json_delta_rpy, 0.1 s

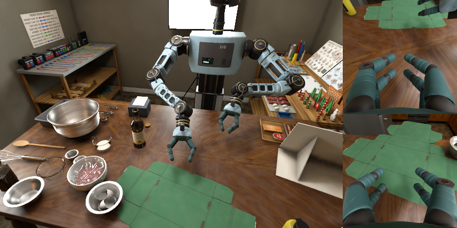R 709 -104 984, 82 8 -57, 10 -99 1, 60, tips 19 -38 131, 19 38 131, -19 38 131, -19 -38 131. L 495 88 1000, 73 -23 -64, -31 -95 0, 16, tips 18 16 131, 19 -16 131, -19 -16 131, -19 16 131. Base. Camera 1249 -32 1581, -81 -17 -56, -20 98 -1

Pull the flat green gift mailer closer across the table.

{"right": {"position": {"x": 0.2, "y": -0.4, "z": -0.2}}, "left": {"position": {"x": 0.2, "y": -0.4, "z": -0.1}}}
